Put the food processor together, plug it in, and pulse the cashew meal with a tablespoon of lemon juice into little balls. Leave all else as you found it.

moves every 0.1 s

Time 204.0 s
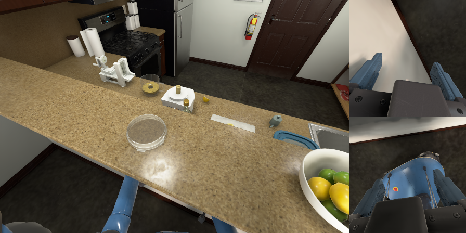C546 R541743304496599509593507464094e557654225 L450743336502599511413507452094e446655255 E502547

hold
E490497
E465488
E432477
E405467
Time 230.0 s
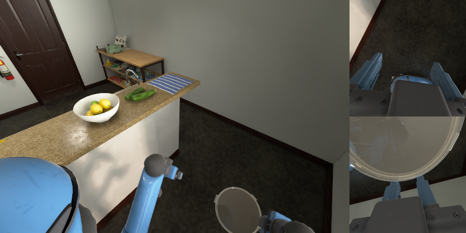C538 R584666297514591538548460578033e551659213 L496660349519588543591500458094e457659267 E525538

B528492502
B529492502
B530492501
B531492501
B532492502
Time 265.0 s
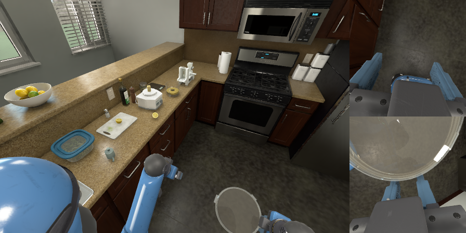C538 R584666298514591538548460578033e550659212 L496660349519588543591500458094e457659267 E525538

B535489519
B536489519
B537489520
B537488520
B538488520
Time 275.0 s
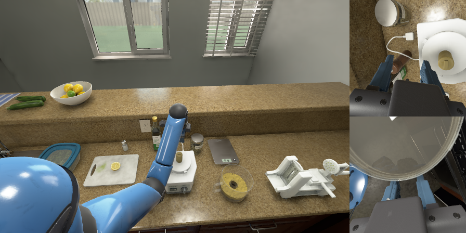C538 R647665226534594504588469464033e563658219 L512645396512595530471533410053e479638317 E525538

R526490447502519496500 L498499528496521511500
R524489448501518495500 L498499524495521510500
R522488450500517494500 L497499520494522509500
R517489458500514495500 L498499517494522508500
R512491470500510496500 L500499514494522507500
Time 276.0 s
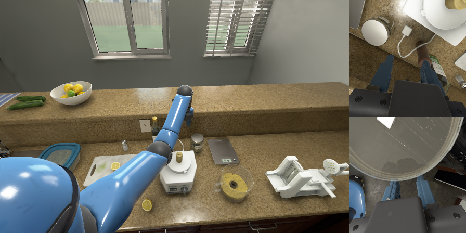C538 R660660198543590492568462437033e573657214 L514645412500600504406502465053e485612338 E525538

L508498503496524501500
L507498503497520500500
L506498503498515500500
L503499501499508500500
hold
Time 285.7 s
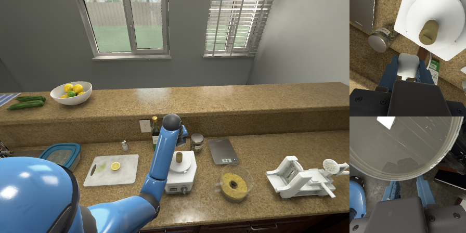C538 R660660198543590492567462436033e573657214 L507648384518591539410530470035e473647305 E525538

L479499476503482492500
L479500477502481491500
L479503481500479490500
L479506486498477490500
L479507490497476491500
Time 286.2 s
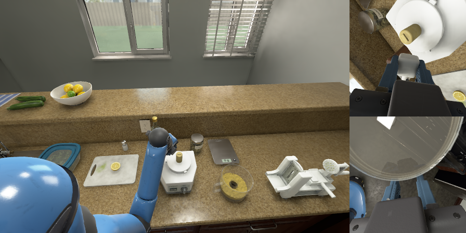C538 R660660198543590492567462436033e573657214 L495649373517587547435546439035e466654291 E525538

L480508491496476491500
L480508491496476491500
L480508491496475491500
L481508491495475491500
L480508491495476491500
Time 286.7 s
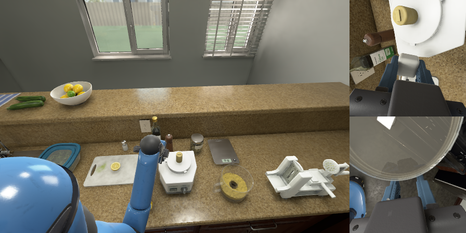C538 R660660198543590492567462436033e573657214 L484654368511588546479548415035e462656284 E525538

L480508491496476490500
L481508491496476490500
L482508492496476491500
L482508492496476491500
L485509493496475492500
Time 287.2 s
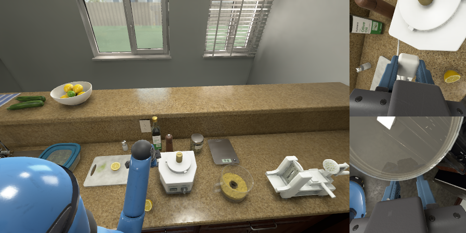C538 R660660198543590492567462436033e573657214 L474659364507590544529540413035e459658278 E525538

L488509495496475492500
L489509496496475492500
L490509496496475492500
L490509495496475493500
L490509495496475493500
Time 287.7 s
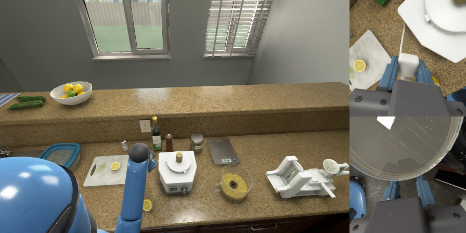C538 R660660198543590492567462436033e573657214 L468665362501592539572527436035e458658275 E525538

L490509495496476492500
L490509495496476492500
L490509495496475492500
L491509495496475492500
L491509495496475493500
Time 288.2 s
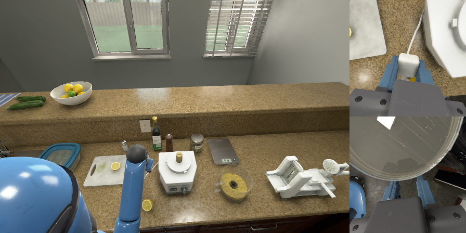C538 R660660198543590492567462436033e573657214 L463670360499594533597510476035e457658273 E525538

L491510495496475493500
L491510495496476492500
L491509495496476492500
L491509495496475492500
L493509496497475493500
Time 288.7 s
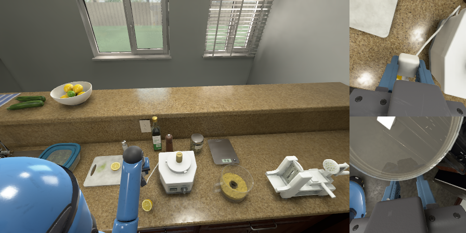C538 R660660198543590492567462436033e573657214 L458676358499597525597495525035e456658273 E525538

L495509497497475494500
L496510498496475495500
L497510499496475496500
L498511500496475496500
L499511500496475496500
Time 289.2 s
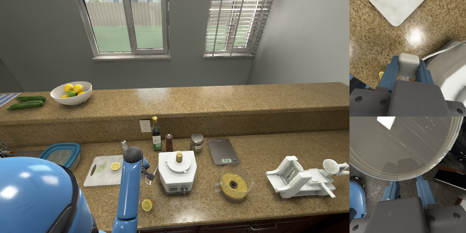C538 R660660198543590492567462436033e573657214 L456682357497598518573490568035e456658274 E525538

L499510499496474497500
L499510499496474497500
L499510500496475496500
L499511500497475496500
L499511499497474496500
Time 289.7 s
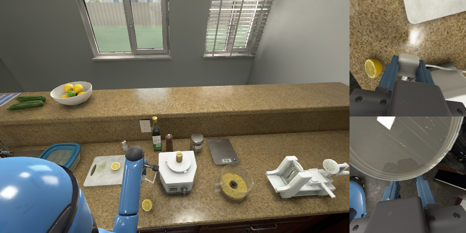C538 R660660198543590492567462436033e573657214 L456688357497600509530493595035e456658277 E525538

L499511500497474496500
L500511501497475496500
L501513502497475496500
L502515503498474496500
L502516504499474497500
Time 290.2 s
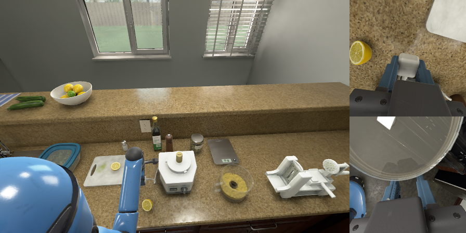C538 R660660198543590492567462436033e573657214 L456696358502600502481498598035e456658279 E525538

L501517504500475498500
L501517504500481498500
L501517502500487498500
L500516501500493500500
L499515501
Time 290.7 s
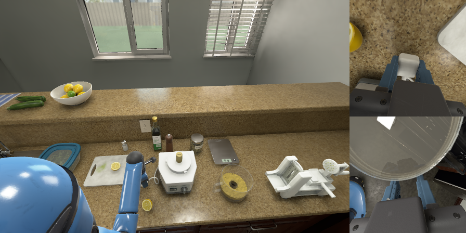C538 R660660198543590492567462436033e573657214 L457705359505600503451500587035e456658278 E525538

L499515501500499500500
L500515500
L500509500500500501500
L499503500500500501519
L499501500
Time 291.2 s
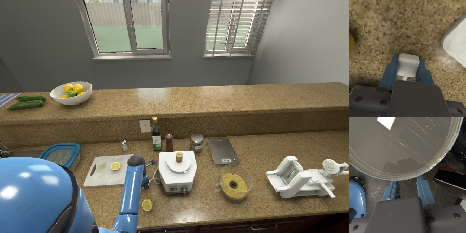C538 R660660198543590492567462436033e573657214 L457711359505600503450500587035e456658278 E525538

hold
hold
hold
hold
hold
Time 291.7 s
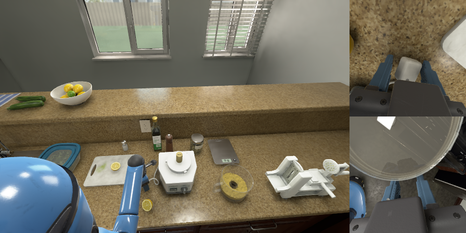C538 R660660198543590492567462436033e573657214 L457711359505600503450500587054e456658278 E525538

hold
hold
hold
hold
L499500499500500500514
hold
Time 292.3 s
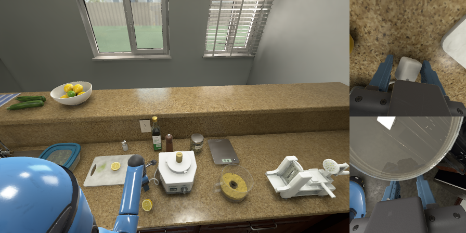C538 R660660198543590492567462436033e573657214 L457711359505600503450500587054e456658278 E525538

hold
hold
hold
hold
hold
hold
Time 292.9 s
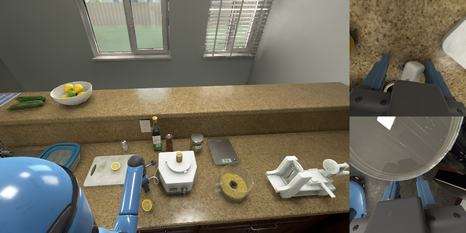C538 R660660198543590492567462436033e573657214 L457711359505600503450500587068e456658277 E525538

L500498500
L500488500
L499477499
L498470499500501500500
L499466501501502500477
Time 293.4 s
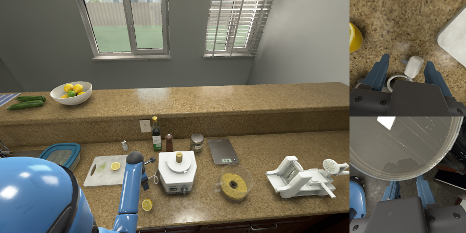C538 R660660198543590492567462436033e573657214 L456702359505600503451500587068e456658278 E525538

L502465507503504500500
L506464513504508500500
L511462521507514501500
R500499500 L515460529511519502500
L518460531512520503500
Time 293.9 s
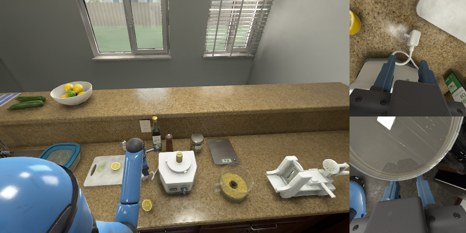C538 R660660198543590492567462436033e573657214 L461681368505599515470487595045e456656287 E525538

L520461528511520503500
L524463525510521503500
L527465523510522504500
L530468520509522504500
L533471517508522504500
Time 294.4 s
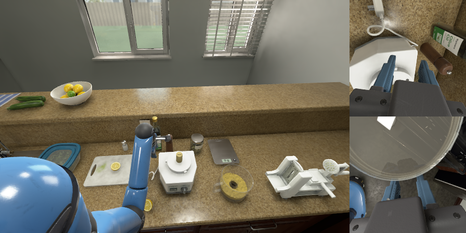C538 R660660198543590492567462436033e573657214 L475661382508595531512468594045e461652299 E525538

L536475513507522505500
L539479509506522506500
L542483506505522506500
L545486503505522506500
L546489499504522507500
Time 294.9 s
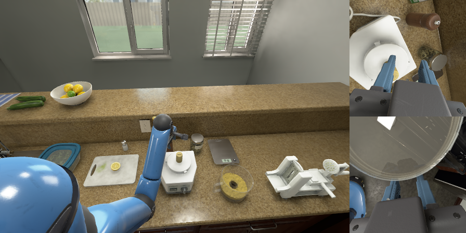C538 R660660198543590492567462436033e573657214 L498650386512592537553462576045e471647306 E525538

L547493496503522507500
L547495493502522507500
L547498490501522507500
L548501487501522507500
L548503485502523508500
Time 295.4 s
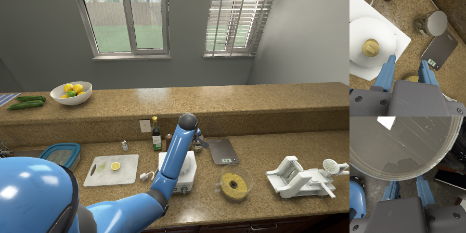C538 R660660198543590492567462436033e573657214 L525648382514593535585470544045e483643308 E525538

L548504484502523508500
L547506483501522507500
L546507482502522506500
L545508482503523506500
L544509482504523505500
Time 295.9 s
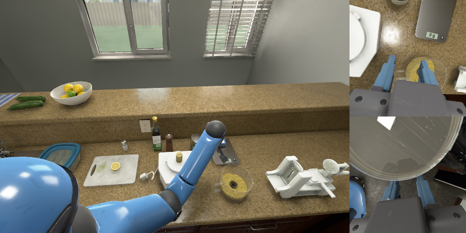C538 R660660198543590492567462436033e573657214 L551652372516593532599483502045e495640304 E525538

L542510481504523504500
L540511482503523504500
L539511483504523504500
L537512484504523503500
L533514486504523502500
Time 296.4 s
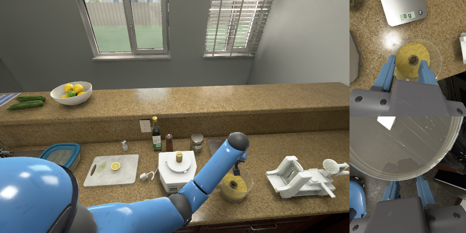C538 R660660198543590492567462436033e573657214 L574658362522593531590493457045e503637300 E525538

L530514488504523501500
L528514491505523500500
L525513495505523499500
L522513499505523498500
L517511500504519498500
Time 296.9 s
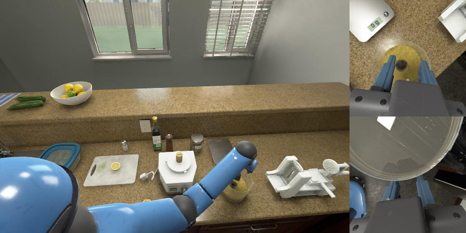C538 R660660198543590492567462436033e573657214 L589666358535590527562499422045e506636299 E525538

L512508501503514498500
L506504501502508498500
hold
hold
hold
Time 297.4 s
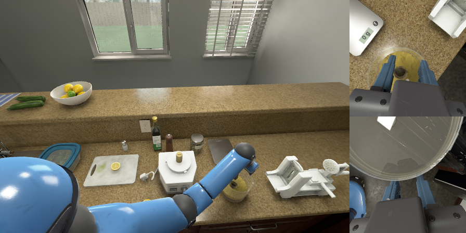C538 R660660198543590492567462436033e573657214 L593669358540588524551500414045e506636299 E525538

hold
hold
B497499501
B489495505
B478490509
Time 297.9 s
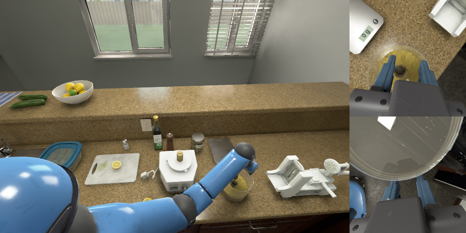C538 R660659197543590492567462437033e573656213 L593669357540589524551500414045e506635298 E525538

B468485513
B462483515
B461482515
B465484514
B473487512
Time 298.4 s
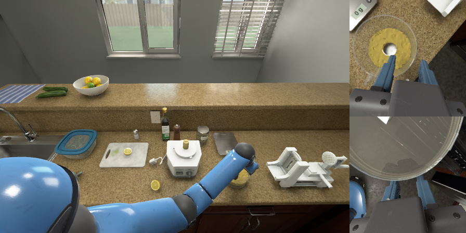C537 R660660199543590493567463436033e573657218 L593668359540588525551501414045e506636303 E525538

B483493508
hold
hold
hold
hold
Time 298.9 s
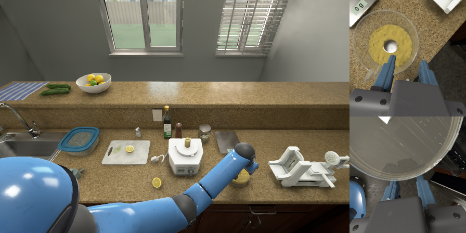C538 R660659197543590492567462437033e573657212 L593669358540588524551500414045e506636297 E525538

hold
hold
hold
hold
hold
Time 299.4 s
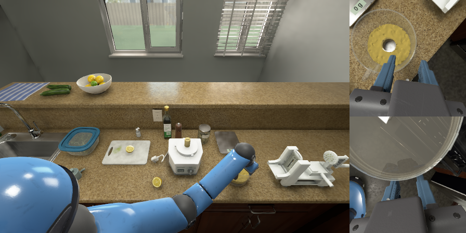C538 R660660198543590492567462436033e573657214 L593668358540588524551500414045e506636299 E525538

hold
L506509500
L513518498
L517523499
L519525501500500499485
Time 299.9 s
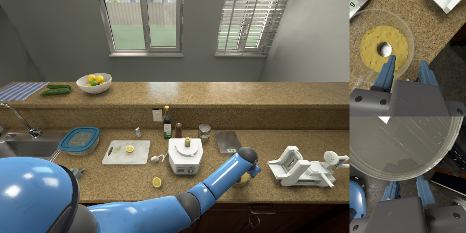C538 R660660198543590492567462436033e573657214 L599677359540588524552500414045e508633300 E525538

L515524502
L511521504
L510520506
L509519506
L509518505
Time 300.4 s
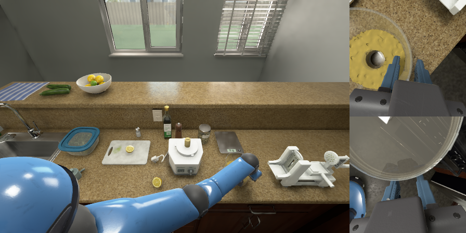C538 R660660198543590492567462436033e573657214 L605689361540588524552500414030e515626302 E525538

L508516504
L504509502
hold
L499500500
L499500500500500500470
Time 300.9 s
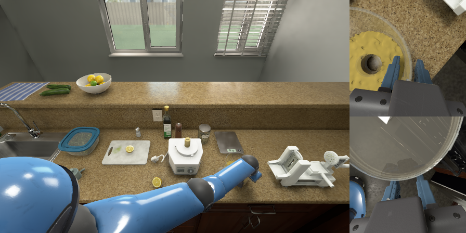C538 R660660198543590492567462436033e573657214 L607693361541588524551500414030e518620305 E525538

hold
hold
L500499500
hold
L500500499500500500500
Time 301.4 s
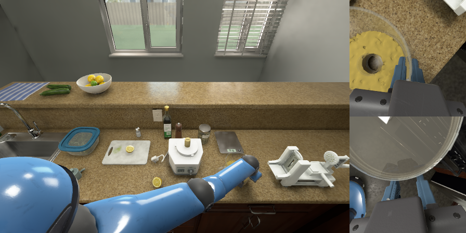C538 R660660198543590492567462436033e573657214 L607693362540588525552501414011e519620305 E525538

hold
hold
hold
hold
hold
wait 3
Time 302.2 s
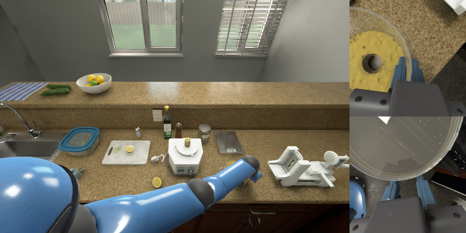C538 R660660198543590492567462436033e573657214 L607693362540588526552502414011e519620305 E525538

L500490499
L499480499
L499474500
L496472503501499500500
L486474508501496500500
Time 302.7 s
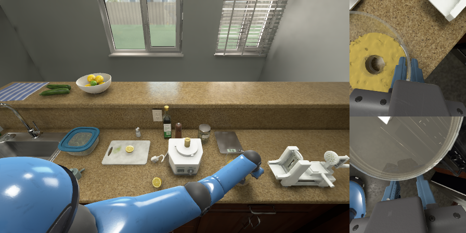C538 R660660198543590492567462436033e573657213 L606684361540588523552499415010e515624303 E525538

L477479514501492500500
L472479520501490501500
L472476523501490502500
L477470523502490503500
L482465522503491504500
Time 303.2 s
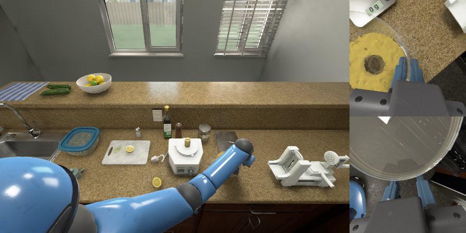C538 R660659198543590492567462436033e573657213 L593672371534589530567499426010e510628305 E525538

L486461521504491504500
L487460520504491504500
L485461520503491504500
L483462520503491504500
L480464520503491503500
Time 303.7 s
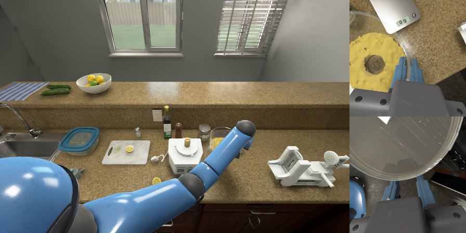C538 R660660198543590492567462436033e573657214 L585652383523589539579507439010e512622311 E525538

L477467520502490502500
L472471520502489502500
L468475518502489501500
L464481517501489500500
L462488516500489500500
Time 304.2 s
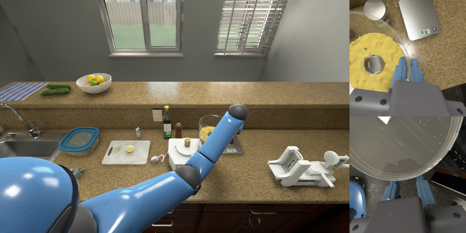C538 R660660198543590492567462436033e573657214 L569638394514589544590508456010e509619317 E525538

L460492515500489499500
L459495513501490499500
L458498510500490498500
L460499508500491498500
L464501506500492499500
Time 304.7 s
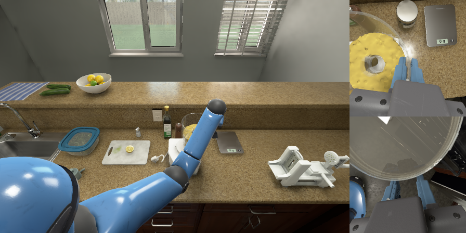C538 R660660198543590492567462436033e573657213 L547636401510588546597502475010e499625319 E525538

L472500504500494499500
L484499502500496500500
hold
hold
hold
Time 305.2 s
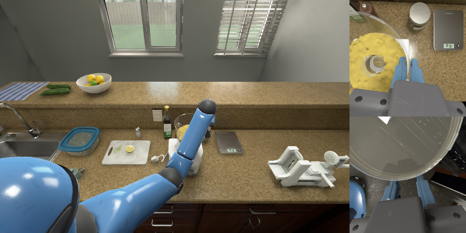C538 R660660198543590492567462436033e573657214 L539637403509588546598500481010e495628320 E525538

L500497499500500502500
hold
L495501500500500500500
L488507501498500498500
L487510501497500497500
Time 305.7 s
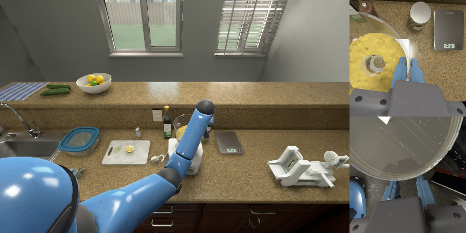C538 R660660198543590492567462436033e573657214 L537639404510589545598498481010e493629320 E525538

L491510501498500498500
L496509500499500500500
L501506498
L504503497500500503500
L505501497
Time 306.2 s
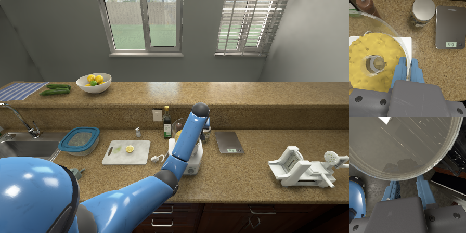C538 R660659198543590492567462436033e573657213 L536644404512589543598495481010e491631319 E525538

L505501498501500503500
L504502498501500504500
L503503497501500505500
L503504498501500506500
L502505498501500506500
